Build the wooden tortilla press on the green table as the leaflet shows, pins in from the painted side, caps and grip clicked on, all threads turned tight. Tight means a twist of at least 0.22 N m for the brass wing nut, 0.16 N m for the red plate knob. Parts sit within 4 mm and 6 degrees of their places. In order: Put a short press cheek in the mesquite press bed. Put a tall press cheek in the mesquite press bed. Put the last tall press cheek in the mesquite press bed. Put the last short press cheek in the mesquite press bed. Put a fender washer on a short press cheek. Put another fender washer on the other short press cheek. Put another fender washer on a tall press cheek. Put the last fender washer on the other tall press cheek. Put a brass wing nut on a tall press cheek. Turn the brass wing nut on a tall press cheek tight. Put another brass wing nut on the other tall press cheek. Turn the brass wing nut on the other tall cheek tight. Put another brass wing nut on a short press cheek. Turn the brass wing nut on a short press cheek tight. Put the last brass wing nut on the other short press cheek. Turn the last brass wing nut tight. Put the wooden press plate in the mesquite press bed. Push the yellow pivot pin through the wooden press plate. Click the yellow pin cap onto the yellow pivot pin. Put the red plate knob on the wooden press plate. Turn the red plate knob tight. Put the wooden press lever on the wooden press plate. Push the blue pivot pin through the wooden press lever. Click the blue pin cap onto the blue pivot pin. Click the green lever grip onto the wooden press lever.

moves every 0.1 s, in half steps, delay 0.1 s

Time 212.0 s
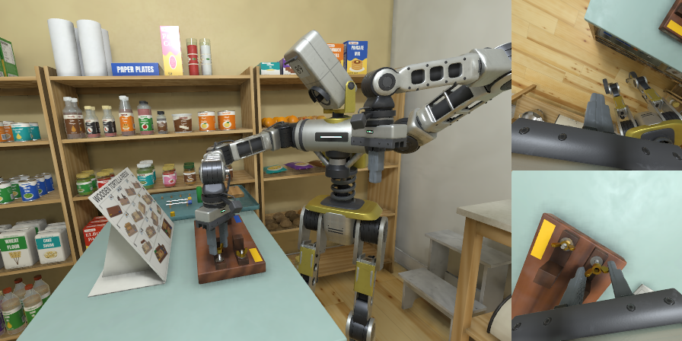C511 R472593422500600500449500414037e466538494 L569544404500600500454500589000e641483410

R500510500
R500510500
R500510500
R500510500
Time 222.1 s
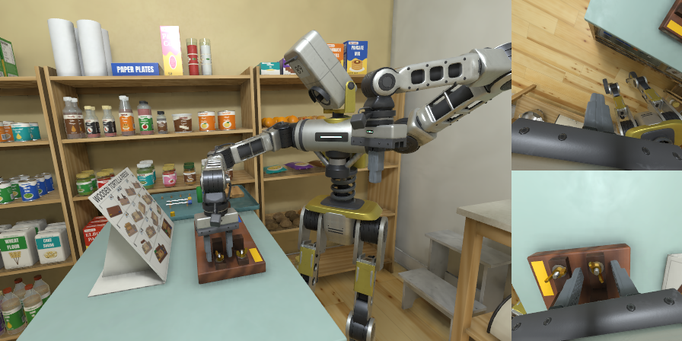C511 R472599422500600500407500463047e467541495 L569544404500600500454500589000e641483410

R500500500500500500460
R500500500500500500460
R500498500500500500460
R500498500500500500486
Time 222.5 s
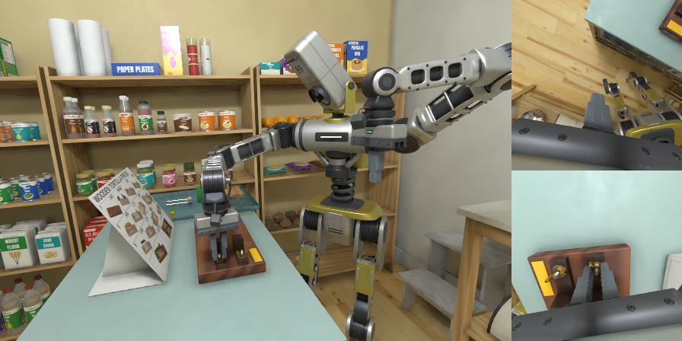C511 R472599422500600500407500463014e467541495 L569544404500600500454500589000e641483410

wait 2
R500498500500504500500
R500498500500530500500
R500498500500558500500
R500498500500572500500
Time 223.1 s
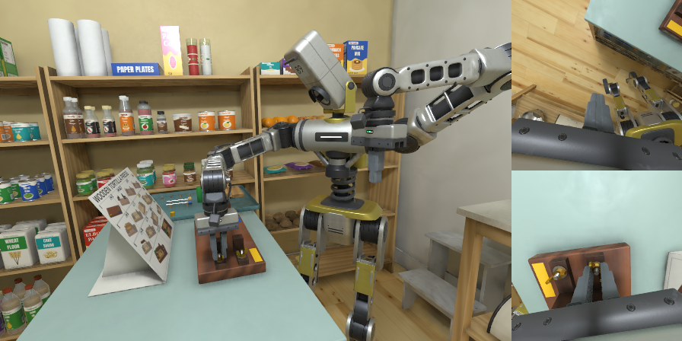C511 R472599422500600500404500471014e467541495 L569544404500600500454500589000e641483410

R500498500500576500500
R500498500500576500500
R500498500500576500500
R500498500500576500500
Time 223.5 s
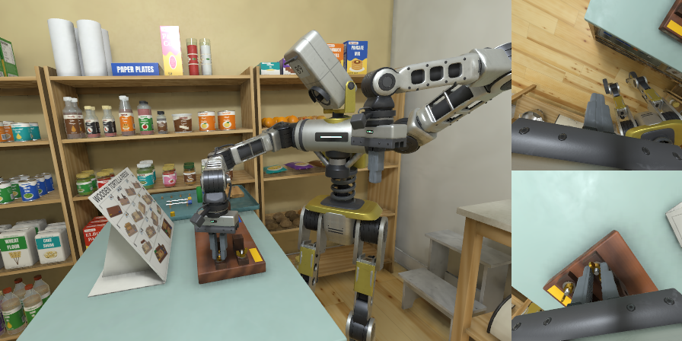C511 R472599422500600500403500525014e467542495 L569544404500600500454500589000e641483410

R500500500500572500500
R500498500500556500500
R500498500500540500500
R500498500500532500500
